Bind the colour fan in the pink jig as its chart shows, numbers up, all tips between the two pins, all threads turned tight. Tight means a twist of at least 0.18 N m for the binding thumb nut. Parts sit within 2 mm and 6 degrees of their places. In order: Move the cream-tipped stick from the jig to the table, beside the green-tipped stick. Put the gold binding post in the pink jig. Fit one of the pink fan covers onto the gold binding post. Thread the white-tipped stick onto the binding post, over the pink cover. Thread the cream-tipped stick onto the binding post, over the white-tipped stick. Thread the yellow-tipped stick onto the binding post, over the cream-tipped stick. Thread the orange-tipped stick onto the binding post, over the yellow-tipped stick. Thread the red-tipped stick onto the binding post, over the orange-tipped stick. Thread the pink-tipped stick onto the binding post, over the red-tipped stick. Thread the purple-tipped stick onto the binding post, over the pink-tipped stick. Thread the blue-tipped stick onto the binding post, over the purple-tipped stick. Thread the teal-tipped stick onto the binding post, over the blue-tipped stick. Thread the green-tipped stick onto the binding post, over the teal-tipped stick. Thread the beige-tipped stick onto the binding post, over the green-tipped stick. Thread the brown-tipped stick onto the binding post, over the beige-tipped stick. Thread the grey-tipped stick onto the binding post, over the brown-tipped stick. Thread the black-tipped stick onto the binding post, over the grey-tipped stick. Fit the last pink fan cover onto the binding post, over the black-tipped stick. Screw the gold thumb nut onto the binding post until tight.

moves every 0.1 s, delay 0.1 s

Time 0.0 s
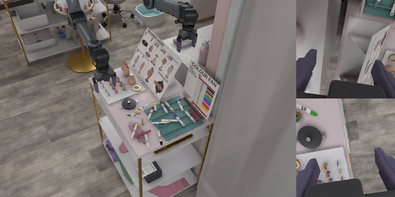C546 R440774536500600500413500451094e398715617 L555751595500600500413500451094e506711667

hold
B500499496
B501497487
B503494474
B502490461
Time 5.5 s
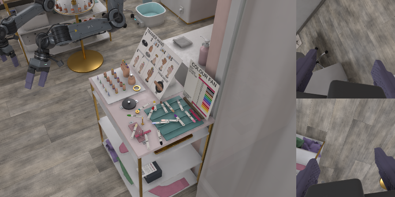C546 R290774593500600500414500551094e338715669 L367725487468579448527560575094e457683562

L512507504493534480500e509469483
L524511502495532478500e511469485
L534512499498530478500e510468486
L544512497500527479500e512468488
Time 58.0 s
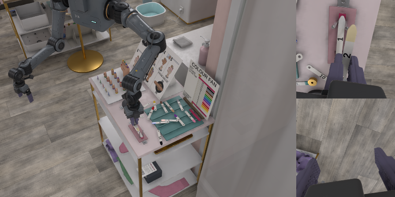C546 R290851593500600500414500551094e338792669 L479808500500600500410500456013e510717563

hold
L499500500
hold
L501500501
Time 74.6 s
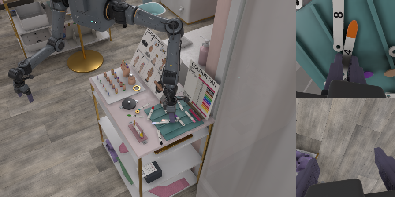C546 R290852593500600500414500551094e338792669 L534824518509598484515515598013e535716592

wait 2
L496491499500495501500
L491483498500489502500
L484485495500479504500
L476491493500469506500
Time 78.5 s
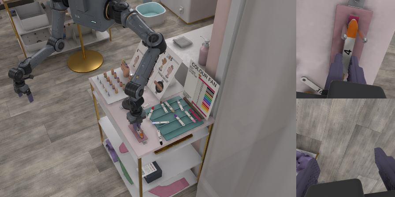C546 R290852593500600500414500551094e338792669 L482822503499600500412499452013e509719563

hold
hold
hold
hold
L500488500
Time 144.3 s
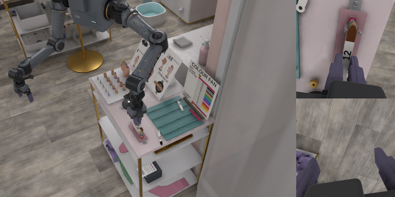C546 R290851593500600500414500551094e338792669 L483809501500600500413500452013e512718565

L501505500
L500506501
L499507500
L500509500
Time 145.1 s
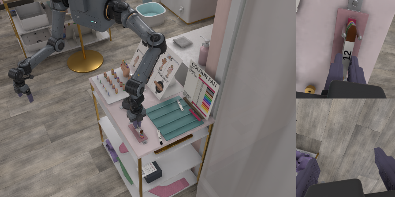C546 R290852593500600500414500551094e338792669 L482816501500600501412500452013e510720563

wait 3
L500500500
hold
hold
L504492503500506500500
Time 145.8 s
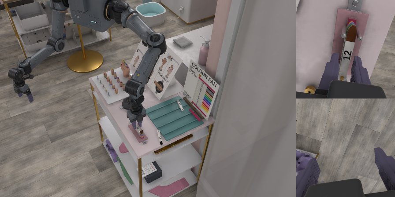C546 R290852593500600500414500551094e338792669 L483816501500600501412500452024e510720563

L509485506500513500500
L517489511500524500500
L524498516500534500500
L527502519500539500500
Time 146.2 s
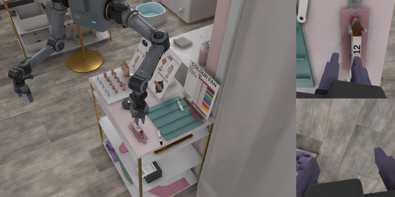C546 R290851593500600500414500551094e338792669 L488811505500600500402500478024e515718567

L527502519500541500500
L528502518500541500500
L528502519500541500500
L528502520500541500500
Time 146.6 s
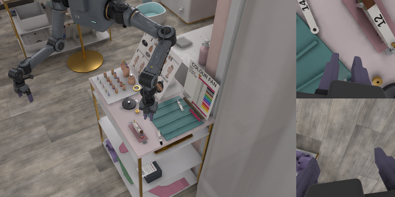C546 R290851593500600500414500551094e338792669 L500812514500600500408500540024e524717576

L528502519500541500500
L528502518501541500500
L528502518501541500500
Re499500500 L527502518500541500500e514500522
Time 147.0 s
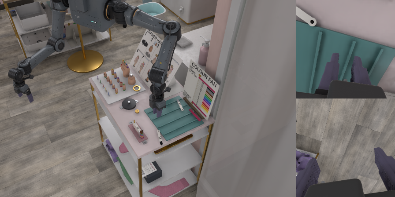C546 R290852593500600500414500551094e338792669 L513813522500600500450500586024e532715585

L527502519500541500500
L527502519500541501500
L529502519500541500500
L528502519500541500500
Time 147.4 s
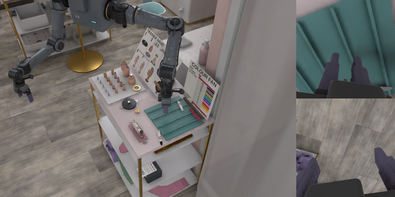C546 R290851593500600500414500551094e338792669 L525814531500600500511500599024e537714595

L527502519500542500500
L528502519500541500500e507495518
L528502518500541500500e506497517
L526502518500539500500
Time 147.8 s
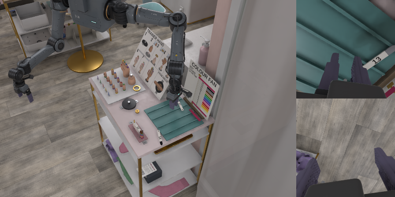C546 R290852593500600500414500551094e338792669 L538815539500600500568500573024e541712603

L524502517500536500500
L519501513500529500500
L514500508500520500500
L506500504500510500500
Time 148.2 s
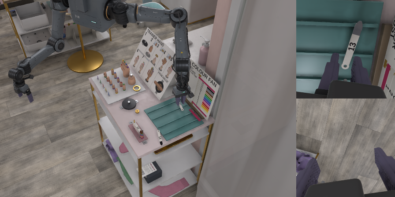C546 R290852593500600500414500551094e338792669 L547816546500600501595500532024e542709609

L502501501
L500501500
hold
L500501500
L500507500
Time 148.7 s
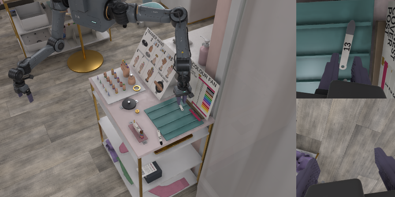C546 R290852593500600500414500551094e338792669 L548816547500600500596500527024e543708609

L499513501
L499515501
L500513501
L500509501
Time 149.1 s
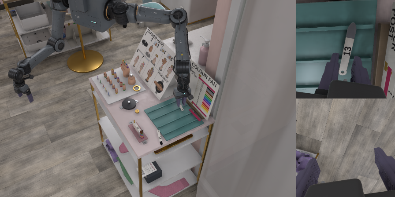C546 R290852593500600500414500551094e338792669 L548821547500600501596500527024e542709607

L500505500
hold
hold
L500500500500501500476
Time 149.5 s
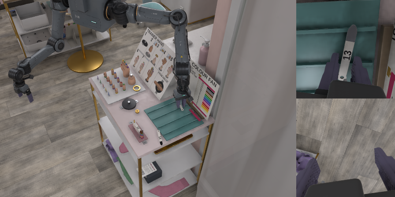C546 R290852593500600500414500551094e338792669 L548824547500600500596500527024e542709606

hold
hold
hold
hold
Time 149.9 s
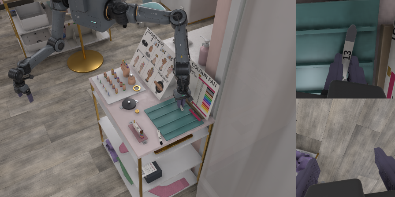C546 R290852593500600500414500551094e338792669 L548824547500600500596500526013e542709606

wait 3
L495494497500493500500
L490489493500484500500e502503503
L483490488500473500500e501505499
L477494484500465500500e497508491
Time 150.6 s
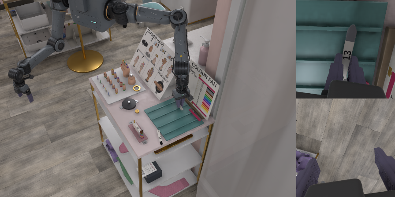C546 R290852593500600500414500551094e338792669 L546821546500600500593500538013e542710607

L474495482500462500500
L473495482500460500500
L474495482500459500500
L474495481500459500500
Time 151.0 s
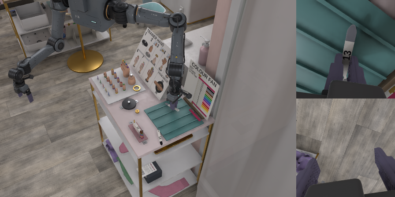C546 R290851593500600500414500551094e338792669 L535818538500600500557500582013e540713602

L473495482500459500500
L473495482500459500500
L474495482500460500500
L474495482500459500500
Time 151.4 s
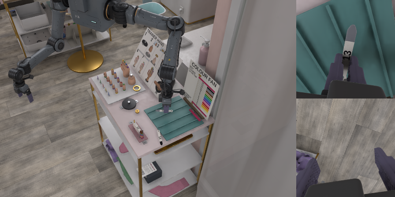C546 R290852593500600500414500551094e338792669 L523816530500600500497500600013e537714594

L474495482500459500500
L474495482500459500500
L474495482500459500500
L473495481500459500500
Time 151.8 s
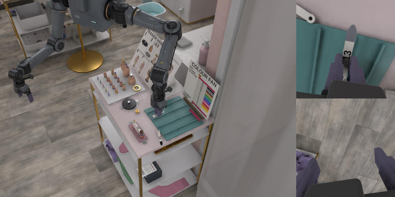C546 R290852593500600500414500551094e338792669 L512814522500600500439500579013e532715585

L473495482500459500500
L474495482500459500500
L474495482500459500500e483499479
L474495482500460500500e481498480
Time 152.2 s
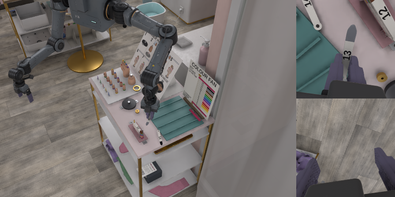C546 R290852593500600500414500551094e338792669 L500812513500600500404500527013e525716576

L475494482500461500500
L477496484500464500500
L482497488499472500500
L488498492500481500500
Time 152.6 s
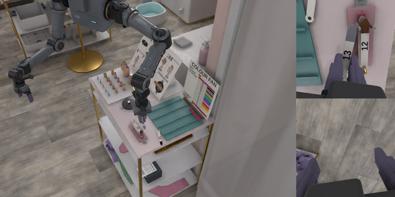C546 R290852593500600500414500551094e338792669 L489809505500600500405500468013e516716568

L494499496500490500500
hold
hold
hold
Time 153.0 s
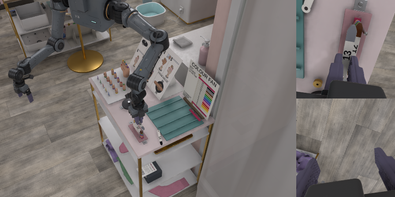C546 R290851593500600500414500551094e338792669 L485809503500600500412500452013e514716566

L495501497
L490501494
L492502495
L498503498
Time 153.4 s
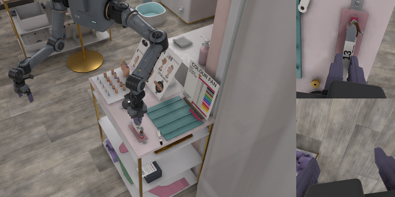C546 R290852593500600500414500551094e338792669 L483809502500600500412500452013e512717564

L501505500
L501506501
L500507501
L499508500
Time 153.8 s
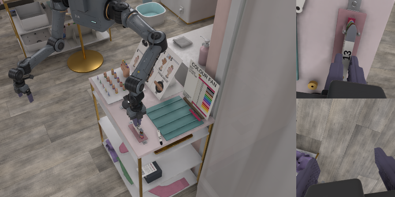C546 R290852593500600500414500551094e338792669 L483811501500600500412500452013e511717564

L499508500
L500507500500500500511
L501504500
hold
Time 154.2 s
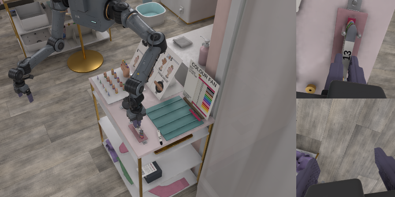C546 R290852593500600500414500551094e338792669 L482815501500600500412500452013e510719563

L500500500
hold
hold
L501489500500500500496
L504478499500501500500
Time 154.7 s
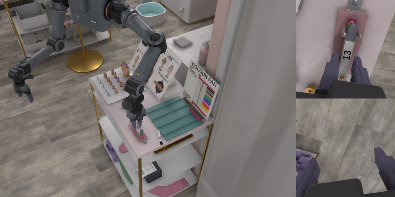C546 R290852593500600500414500551094e338792669 L483815501500600500412500452024e510719563

L516478494501505498500
L528485491503509495500e493491493
L534495490504511494500e488492491
L536502488504512494500e484496489
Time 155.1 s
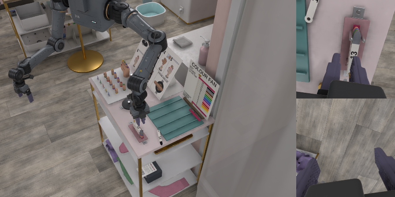C546 R290852593500600500414500551094e338792669 L490807500504600502409504459020e510715563

L538507488505513493500
L537509488505512494500
L531516491504510495500
L523522493503507496500
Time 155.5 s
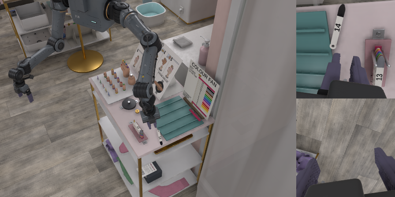C546 R290852593500600500414500551094e338792669 L506809494513599508404515477020e501716557

L513524496502504497500
L504520499
L501511499
hold
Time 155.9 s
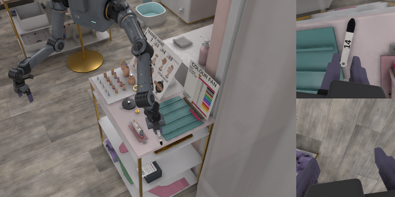C546 R290851593500600500414500551094e338792669 L512818492518598510403519485020e491724553

hold
L500500500
L500502500
L501508500500500501500
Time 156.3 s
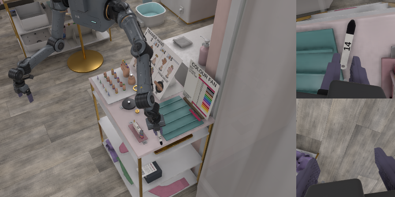C546 R290852593500600500414500551094e338792669 L513819492518598510403519485020e491725553

L502513500
L503514500500500501500
L502512500
L502509500
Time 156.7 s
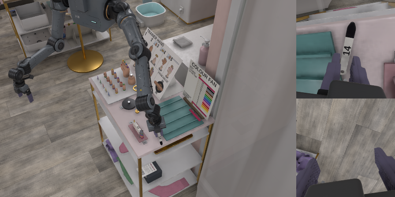C546 R290852593500600500414500551094e338792669 L514824492517598510403518485020e487729553

L501506500e501501502
Le505496501
hold
hold
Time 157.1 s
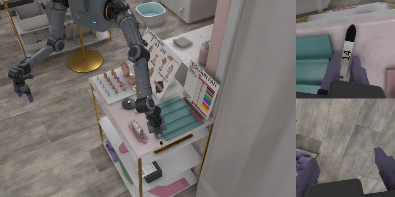C546 R290852593500600500414500551094e338792669 L514826492516598510403518485020e487730553

L500500500500500500480
hold
hold
hold
hold
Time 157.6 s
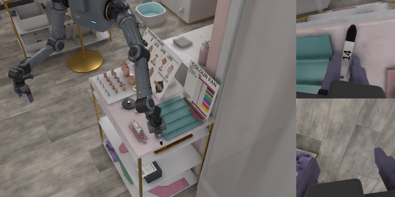C546 R290852593500600500414500551094e338792669 L514826492516598510403518485013e487730553

hold
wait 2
L495492502499498501500
L488484505498496502500
L478478509497492503500
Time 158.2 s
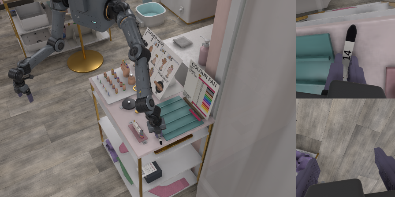C546 R289851593500600500414500551094e338792669 L513825493516598509403517483013e489728553

L468476512496489505500
L463476514495488506500
L463477515496488506500
L464477514497488506500
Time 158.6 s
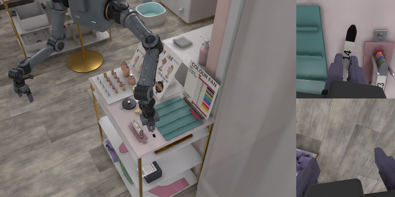C546 R290852593500600500414500551094e338792669 L500815497509600504406510468013e507718561

L467481512497489506500
L477493509498492504500
L487505506499495502500
L494506503
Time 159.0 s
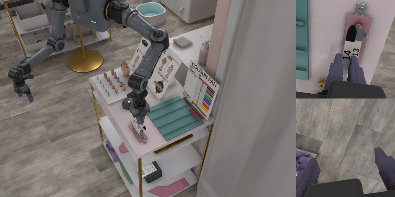C546 R290852593500600500414500551094e338792669 L487807502501600500412501453013e514716566

L498502501
L500500500500500501500
hold
L499501499
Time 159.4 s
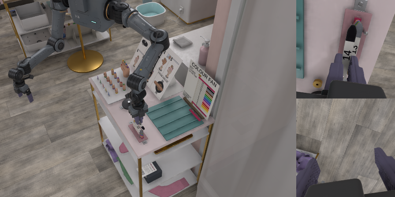C546 R290851593500600500414500551094e338792669 L485809503500600500413500451013e514716566

L494501496
L491501494
L493502496
L498503499
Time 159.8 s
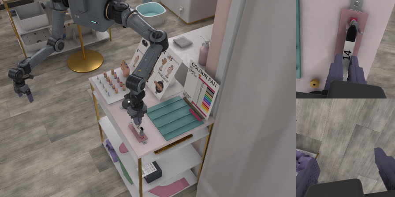C546 R290852593500600500414500551094e338792669 L483809502500600500413500451013e512717564

L500504500
L500506500
L500509500
L500511500500501500511
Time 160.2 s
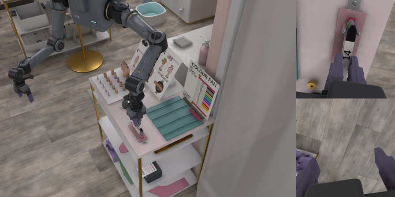C546 R290852593500600500414500551094e338792669 L483811501500600500413500451013e511717564

L500508500
L500504501500500500500
hold
hold
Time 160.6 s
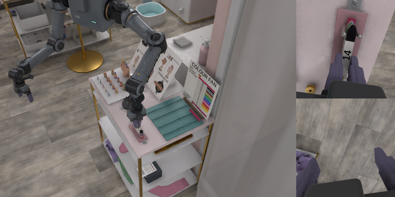C546 R290852593500600500414500551094e338792669 L482814502500600500412500452013e511718563

hold
hold
hold
L506492502
L514485505
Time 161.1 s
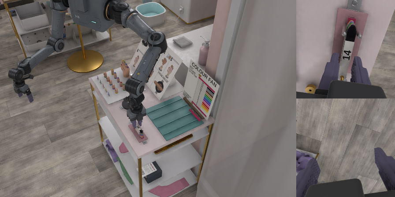C546 R290851593500600500414500551094e338792669 L483814502500600500412500452024e511718564

L528490510500500499500
L541500515500500498500
L548505518500500497500
L549504518500500497500
